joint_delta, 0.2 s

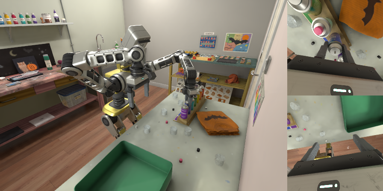R joints -10 134 33 101 -44 96 -149, 358 -298 312, 0 0 -100, 0 -100 0, 110. L joints 115 28 -114 93 -68 77 101, 467 115 116, 1 0 -100, 68 -73 1, 44. Torso joints 318. Base. Camera 718 -777 632, -51 73 -45, 83 56 -4

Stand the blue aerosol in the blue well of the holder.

R499500500500500500500500 L493500497502494492501484 B500500500
